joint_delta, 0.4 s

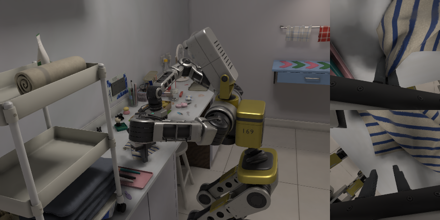R joints 116 11 -107 97 116 -77 8, 385 13 848, -1 0 -100, 95 -32 -1, 35. L joints 111 45 -116 117 98 -73 35, 389 173 773, 0 0 -100, -54 -84 0, 2. Torso joints 236. Base. Camera -159 1219 1492, 35 -86 -37, -93 -36 -6

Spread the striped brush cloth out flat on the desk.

R456432486453471534522500 L500500500500500500500498 B500500500
